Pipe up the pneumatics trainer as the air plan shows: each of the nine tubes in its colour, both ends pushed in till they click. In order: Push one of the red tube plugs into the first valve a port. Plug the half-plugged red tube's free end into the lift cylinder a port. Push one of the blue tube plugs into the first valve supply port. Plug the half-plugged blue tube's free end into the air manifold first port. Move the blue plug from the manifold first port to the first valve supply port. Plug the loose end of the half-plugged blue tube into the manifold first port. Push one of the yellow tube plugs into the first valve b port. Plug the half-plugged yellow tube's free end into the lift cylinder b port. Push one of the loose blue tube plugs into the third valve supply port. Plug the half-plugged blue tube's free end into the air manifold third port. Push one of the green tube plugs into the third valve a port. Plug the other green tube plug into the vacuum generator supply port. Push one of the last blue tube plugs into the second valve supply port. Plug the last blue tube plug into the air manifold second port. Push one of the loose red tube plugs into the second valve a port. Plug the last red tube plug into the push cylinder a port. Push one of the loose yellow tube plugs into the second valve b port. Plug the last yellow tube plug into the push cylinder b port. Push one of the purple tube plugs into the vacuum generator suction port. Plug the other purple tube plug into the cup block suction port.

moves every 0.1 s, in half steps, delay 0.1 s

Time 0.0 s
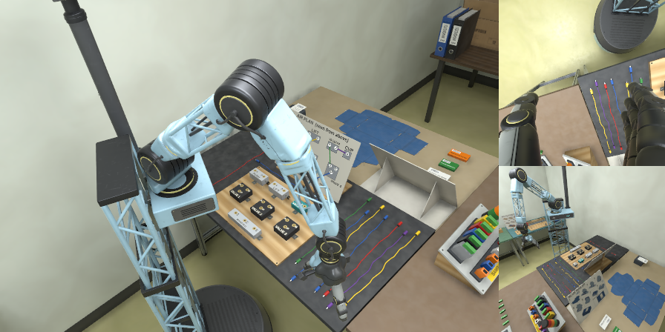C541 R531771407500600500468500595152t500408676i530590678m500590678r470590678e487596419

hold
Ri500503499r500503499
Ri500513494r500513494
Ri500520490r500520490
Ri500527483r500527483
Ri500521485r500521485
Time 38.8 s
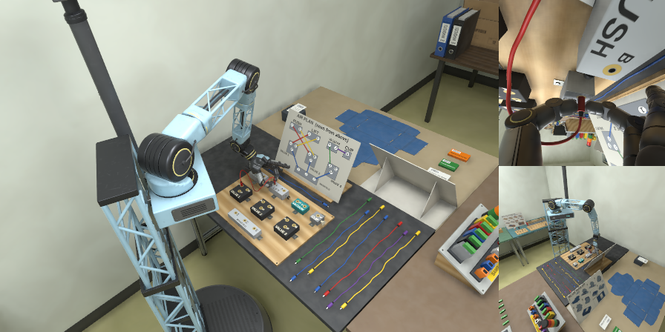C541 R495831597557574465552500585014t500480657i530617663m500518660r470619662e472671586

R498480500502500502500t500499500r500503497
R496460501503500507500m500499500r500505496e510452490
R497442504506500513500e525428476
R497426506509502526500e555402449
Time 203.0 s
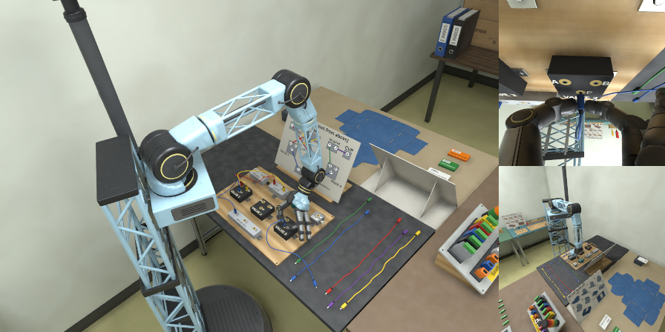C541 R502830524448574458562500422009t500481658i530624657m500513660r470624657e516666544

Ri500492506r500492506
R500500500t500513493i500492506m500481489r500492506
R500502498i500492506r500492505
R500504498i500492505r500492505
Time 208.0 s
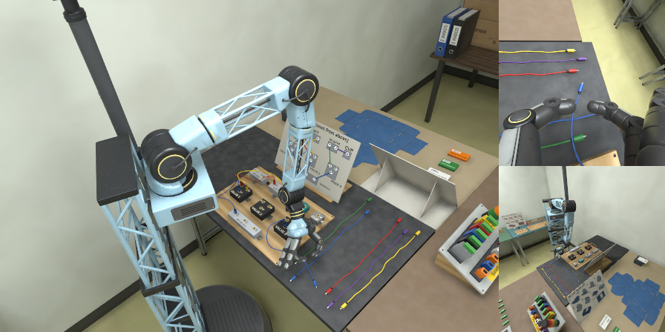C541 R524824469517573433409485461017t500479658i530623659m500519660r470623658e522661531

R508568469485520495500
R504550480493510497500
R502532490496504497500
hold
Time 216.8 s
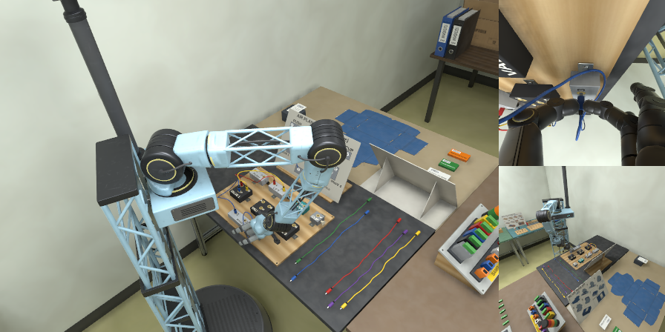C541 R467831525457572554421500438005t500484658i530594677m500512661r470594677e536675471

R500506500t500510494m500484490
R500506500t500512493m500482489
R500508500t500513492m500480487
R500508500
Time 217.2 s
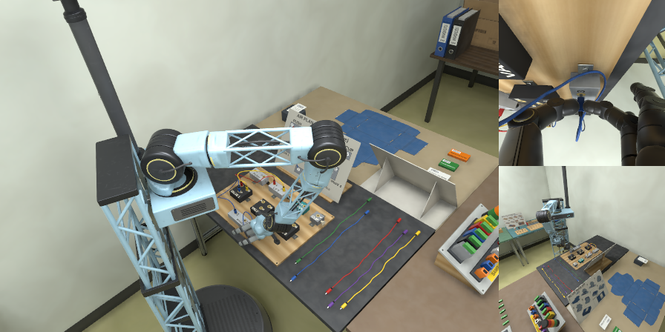C541 R467832525457572554421500438005t500484658i530594677m500512661r470594677e536675471

R500510498
Rm500479487
hold
hold
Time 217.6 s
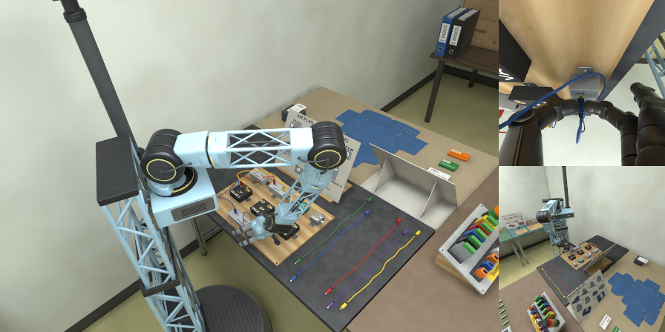C541 R467833525457572554421500438005t500484658i530594677m500512661r470594677e536676471

hold
hold
R500500500t500510494m500484490
R500498500t500504498m500494497
R500496502t500499500m500501500
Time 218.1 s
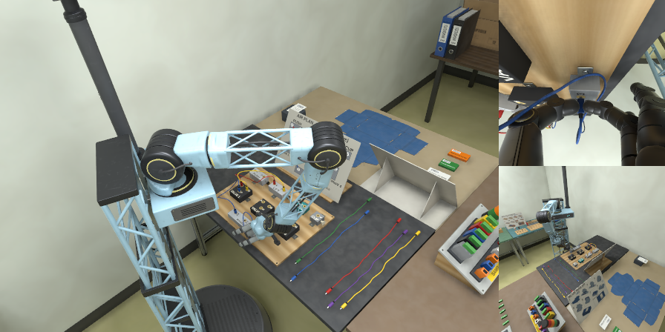C541 R467833525457573554421500438005t500484658i530594677m500512661r470594677e536676471

R500494502
R498494502t500498500
R495498503m500502500
R493498505498500498500t500496500i500515492m500505500r500515492
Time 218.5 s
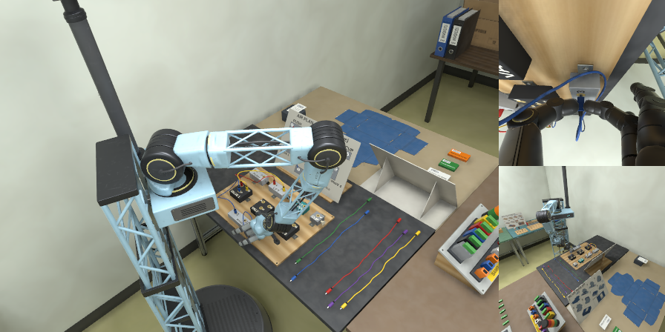C541 R466832526457573554421500438007t500482658i530594677m500513661r470594677e536676470

R493498507496498497500t500497500i500516491r500516491
R493498505
R495500505t500498500i500505497r500505497
hold
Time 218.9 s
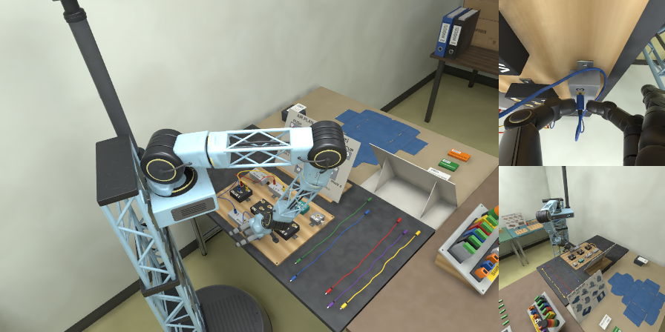C541 R465832527458574552422500437014t500479658i530609669m500517661r470609668e536675470

hold
hold
Rt500503500i500514489m500497499r500514489
Rt500506500m500494499
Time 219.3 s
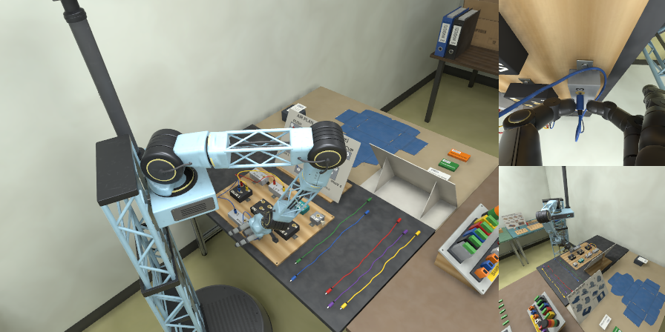C541 R465832527458574552422500437015t500478658i530611668m500517661r470611668e536676470

hold
Rt500500499m500495500
Rt500504497i500499501m500493496r500499501
Rt500508495i500494505m500486491r500494505
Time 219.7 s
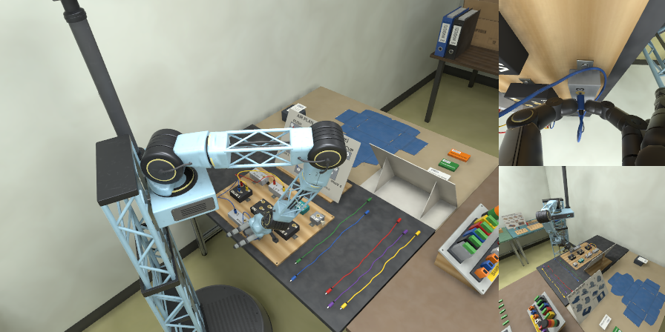C541 R465832527458574552422500437008t500481658i530624658m500513661r470624658e536676470

Rt500513492i500492506m500481487r500492506
Ri500492506r500492506
R500500500t500513493i500492506m500481489r500492506
R500502500i500492505r500492505
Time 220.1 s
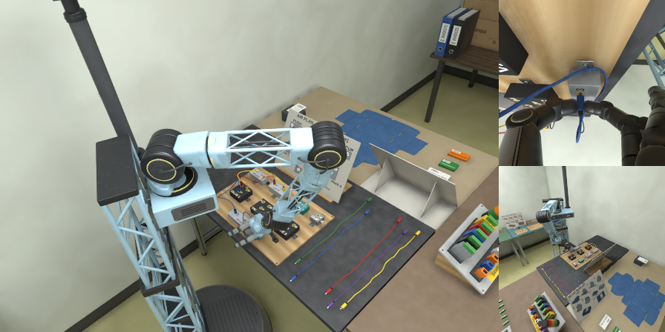C541 R465832527458574553422500437006t500482657i530614665m500512659r470614665e536676470

R500504500i500492505r500492505
R500506500i500492505r500492505
R500510500i500492505r500492505
R498512498i500492504r500492504
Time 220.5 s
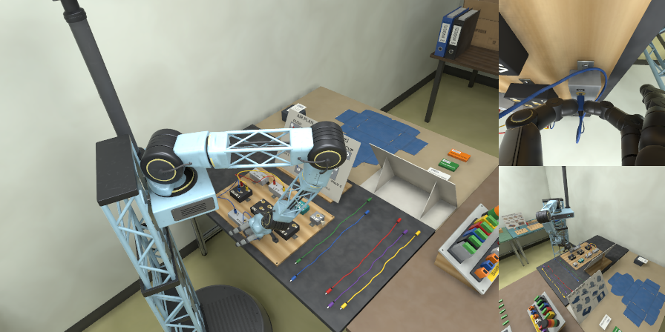C541 R465832527458574553422500437006t500482657i530605671m500512659r470605671e536676470

R498514498i500491504r500492504
R498516498i500493503r500493504
R498516500
hold
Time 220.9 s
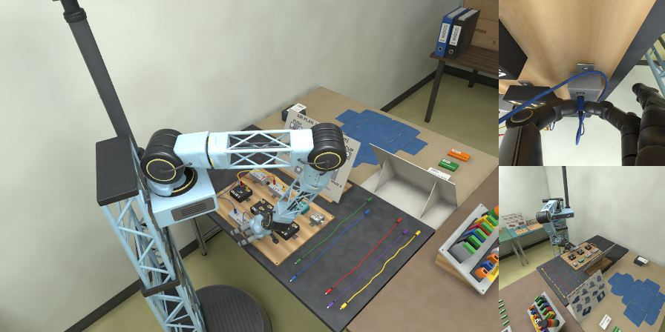C541 R465834527458574553422500437006t500482657i530596675m500512659r470596676e536677470

R498510500
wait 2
Rt500506497m500490495
R498508500t500501500m500499500
R498506500t500499500m500500501
R498504500
R498502500t500499500m500501500
R498498500t500499500i500502499r500502499
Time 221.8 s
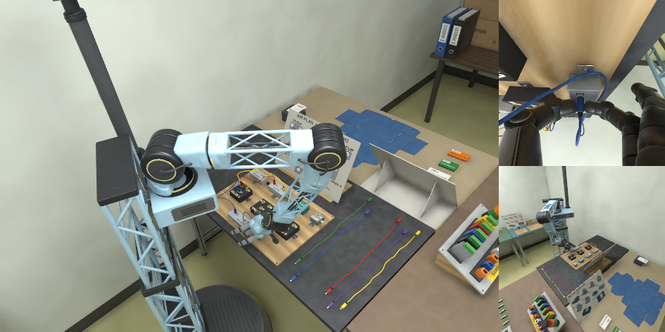C541 R465834527458574552422500437009t500480657i530595676m500513660r470595677e536678470

R500492500t500497500m500503499
R502482500498500498500t500497500m500503499
R506460499m500502500e498458500
R511440496497502495500t500500501i500512494m500503501r500512493e496432497
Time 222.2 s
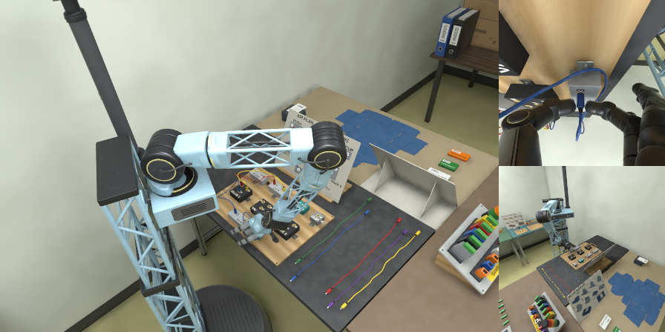C541 R465832527458575552422500437015t500478657i530596675m500516659r470596676e536676470

R520420494494502491500t500501501i500515492r500517490e492402498
R522410494491500486500i500520488r500516490e486384497
R522418492487500483500t500501500i500516489r500515490e481384533
R520438494487502481500i500512491m500501501r500512491e479396577
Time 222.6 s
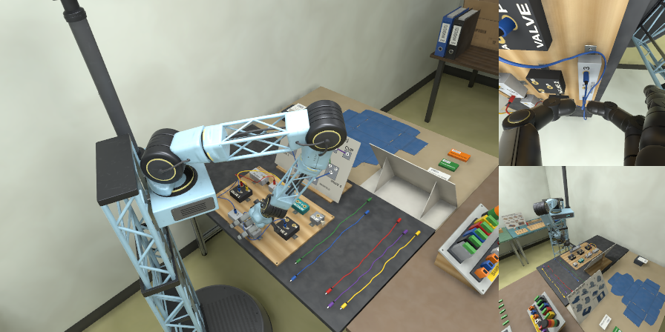C541 R469815525465580548422503438016t500478658i530615665m500518659r470613666e535657469

R521452496486502479500r500509493e474408601
R523460496484502477500i500504497e468418614
R525464495481502474500r500503498e460424623
R536464495485496475500e457430596
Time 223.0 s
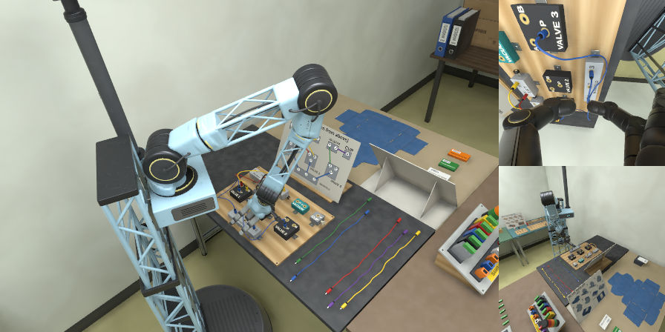C541 R474805524479589540421509439017t500478658i530625657m500519660r470624658e529637488

R553462498494488480500e466430530
R563462502502482488500r500501499e477440471
R563472502509480496500e491460439
R556480507510480500500i500502498e499478422
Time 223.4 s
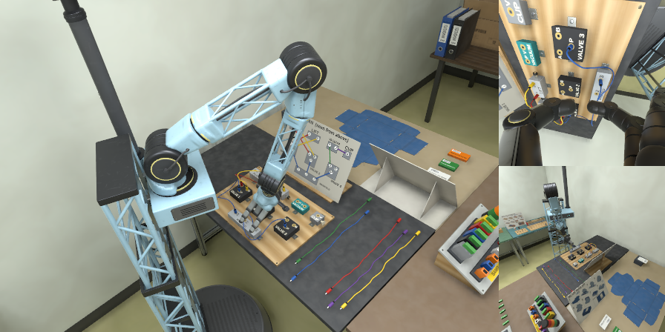C541 R487797524486592536430517430017t500478658i530623658m500519660r470623659e522621492

R551488510508482502500e503492423
R547494509506486499500e504500427
R544498506506488499500e506508436
R541500508504488499500e505508454
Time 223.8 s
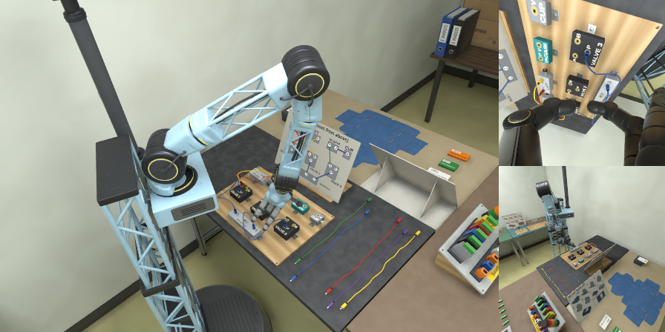C541 R496795526482590539438520424017t500478658i530623659m500519660r470623659e523620478

R541500508502490498500
R547500511503488496500
R560498516501482494500
R574498518499480494500
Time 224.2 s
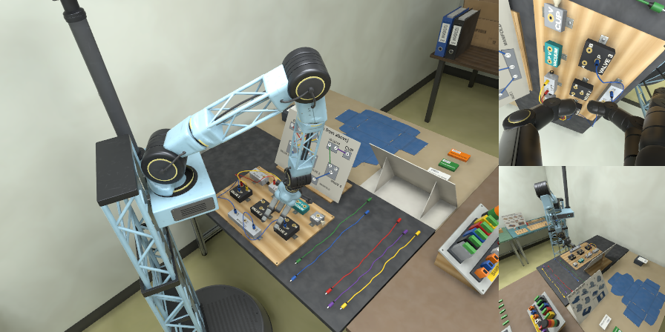C541 R505795527480590539445522420017t500478658i530623659m500519660r470623659e523620478

R592498522496476491500
R607500525492472486500
R621504528488472479500
R625508530481474474500
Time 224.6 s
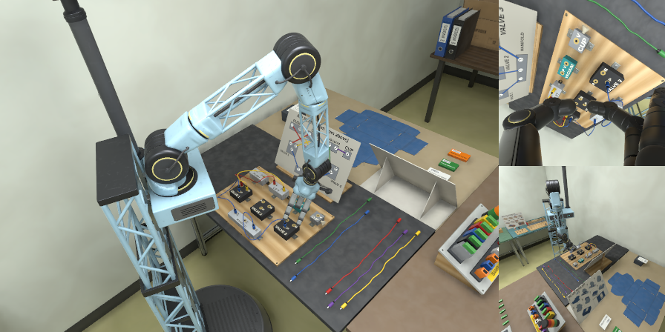C541 R528795533482593530465523409017t500478658i530623659m500519660r470623659e517617506

R623514530476476469500
R622518532472476466500
R620526532471476462500
R618534531472474456500
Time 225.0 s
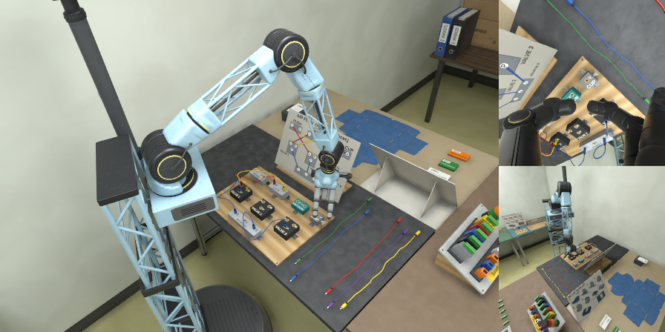C541 R554798539499599511486511402017t500478658i530623659m500519660r470623659e511623530

R615544528475470450500
R612552524477466449500
R601556517483466450500
R585554514491466453500e561562437
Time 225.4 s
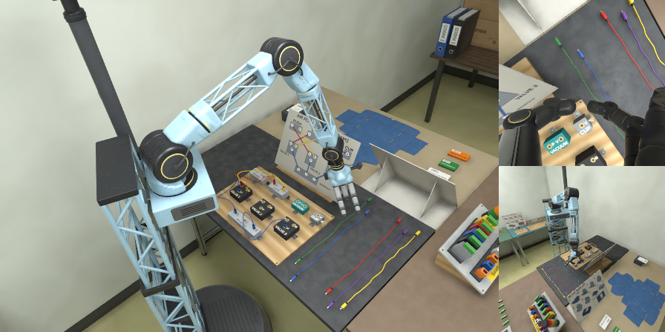C541 R575807544527596500508498400017t500478658i530623659m500519660r470623659e510633540

R576550509497464455500e570564410
R568550509502464458500e574572392
R563552510507462463500e574588382
R561556510511462465500e567596376
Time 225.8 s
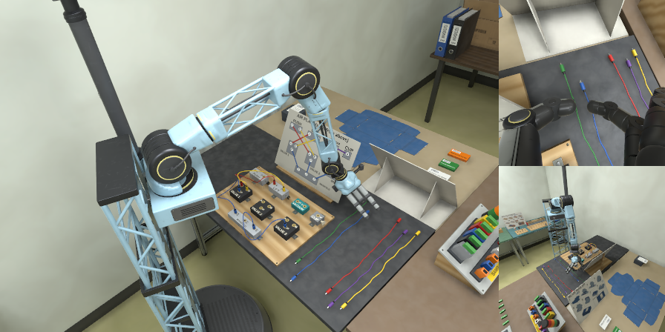C541 R591817547552585508532489406017t500478658i530623659m500519660r470623659e522647527

R557560511513460466500
R549566522514460470500
R540574536515462474500
R528572546514470480500
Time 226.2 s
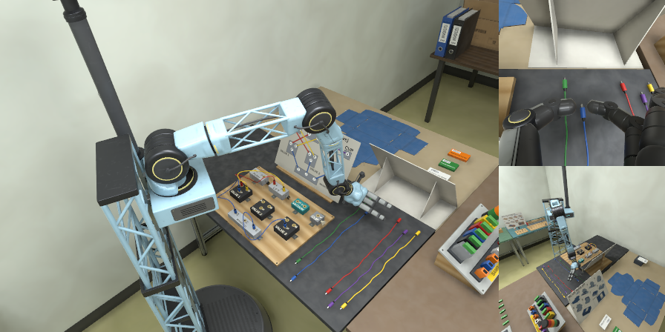C541 R603829552563572529555486417017t500478658i530623659m500519660r470623659e532667507

R514560545511480488500
R503540537508490491500
R497526528505496495500
R497516516
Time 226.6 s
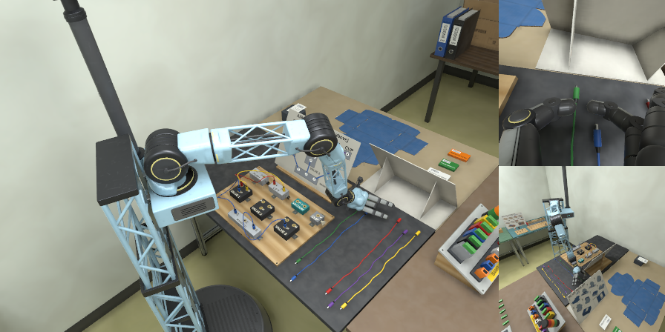C541 R606840561564565541564485424017t500478658i530623659m500519660r470623659e534687500

hold
hold
R498498498
hold
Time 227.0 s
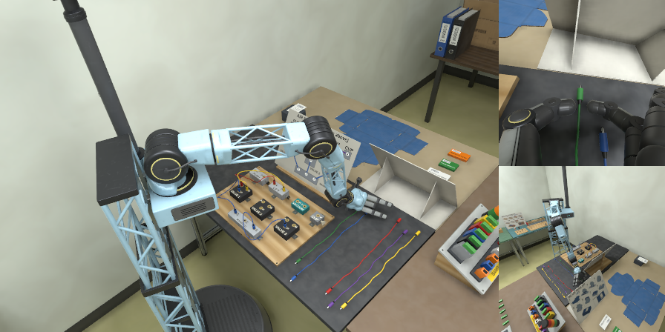C541 R606841562564564542564485424017t500478658i530623659m500519660r470623659e533690500

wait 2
R502500502
R503502505
R505502505
R507502505500498500500
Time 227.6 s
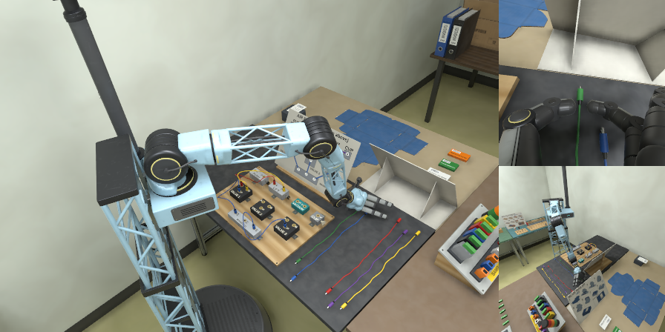C541 R606842563564564542564486424017t500478658i530623659m500519660r470623659e533691500

R509500506
R507500505
R507502505
R507504505
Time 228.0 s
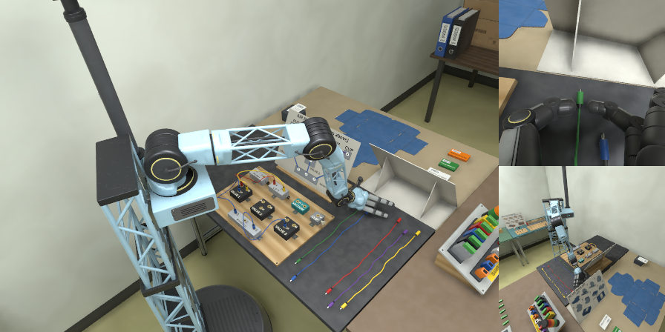C541 R608842564564564542564486425017t500478658i530623659m500519660r470623659e533692500

R506506503
R504506503
R502508502
R502510502
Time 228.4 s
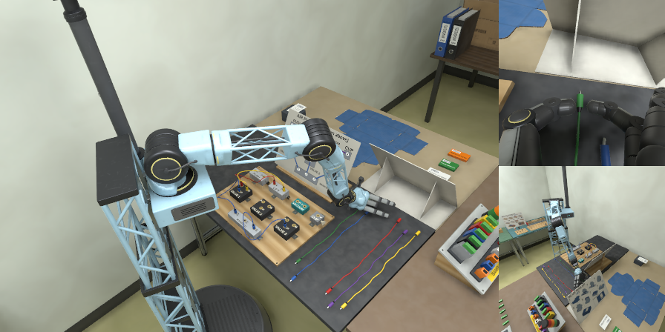C541 R609843565564564542564486425017t500478658i530623659m500519660r470623659e533693501

R502510500
R500500500
Rt500500501
Rr500502497
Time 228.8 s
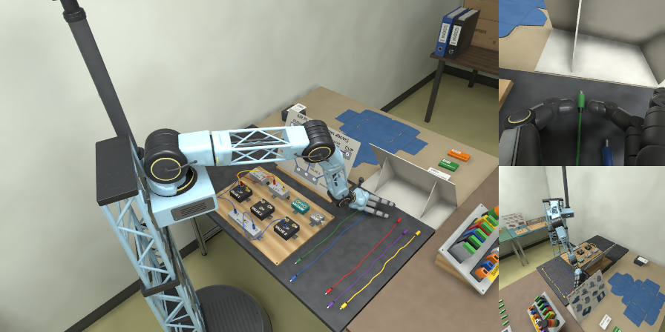C541 R609844565564564542564486425016t500479657i530623659m500519660r470623658e533695501

Rt500500501r500502498
Rr500503497
Rr500502498
Ri500502498m500499500r500503497
Rt500504501m500496500r500502498
Rt500505500m500495500
Rt500505500m500495500
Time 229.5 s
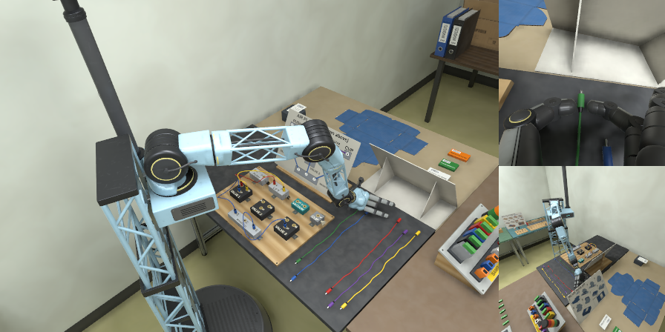C541 R609844565564564542564486425012t500481658i530622659m500517660r470622659e533694501

Rt500504500m500495500
Rt500504500m500495500
Rt500499499m500499499
Rt500504496i500501499m500491494r500501499
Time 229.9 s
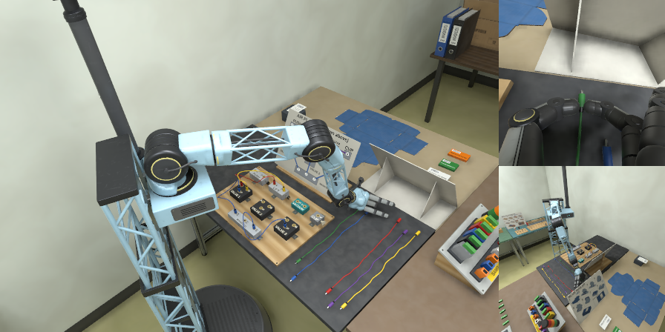C541 R609844565564564542564485425005t500484658i530622659m500513661r470622660e533694501

Rt500508494i500497503m500485490r500497503
Ri500493506r500493506
Rt500509494i500491507m500484490r500490507
R503496496t500511494i500492506m500482489r500490507
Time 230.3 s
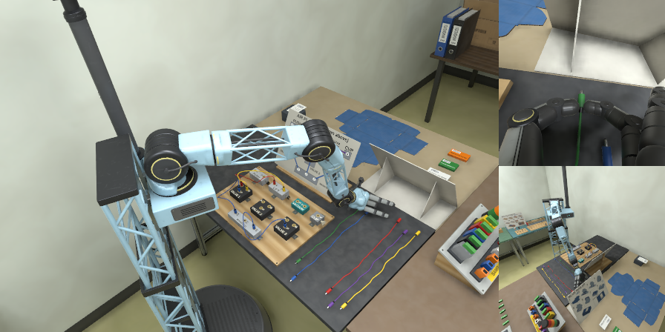C541 R609844565564564542564485425005t500484658i530617663m500512660r470620661e533694501

R504492489t500512493i500494505m500480488r500492506
R507484475i500495503r500492506
R512472460499500504500t500513492m500479487r500492505
R508452447491498513500t500512493m500481488r500492505e514432450
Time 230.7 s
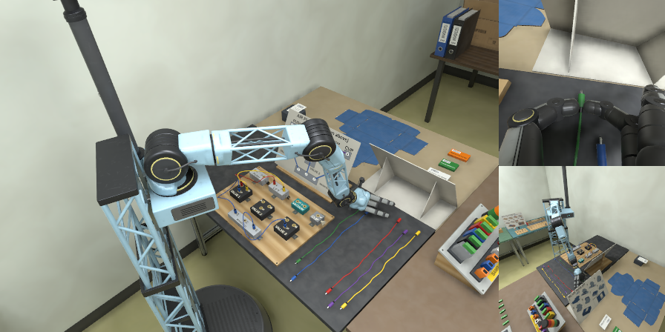C541 R610842562564564542564485425005t500484658i530610669m500512660r470612667e533693499

R498428438481498523500t500511494m500483490r500493504e514394448
R479416441475494532500t500512493i500505497m500481488r500493504e507370465
R463416450472492537500t500513492m500479487e495362495
R453418456472490539500r500496502e484366530
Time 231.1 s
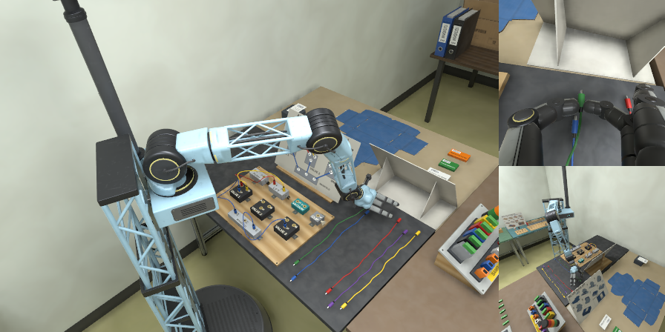C541 R609830550554576535567486427005t500484658i530603674m500512661r470603673e536674490

R447418457472492541500r500497501
R444412454470492541500
R440408452468492541500r500497501
R437406447465494542500e447402594
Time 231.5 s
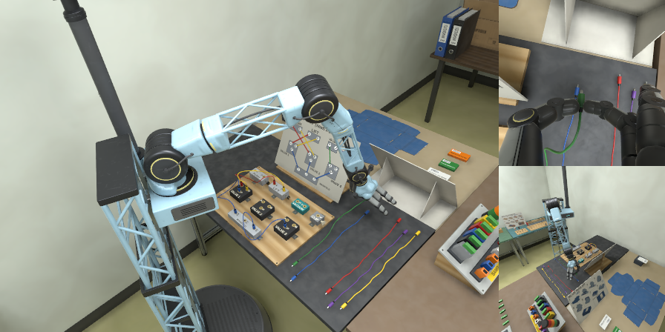C541 R598813541530593522574492433005t500484658i530608671m500512661r470598675e531647499

R435406445465496542500e447418585
R435406447468498541500e452434570
R433408444468498539500e457444553
R434410442470498537500e462450539
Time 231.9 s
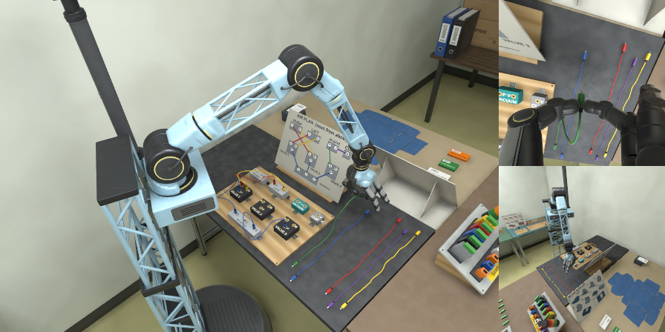C541 R582792527500600499577499437005t500484658i530608671m500512661r470596676e519626515

R432410442473498535500e466454528
R431412444473500533500e470458521
R431412446475500532500e471460515
R429414444478500530500
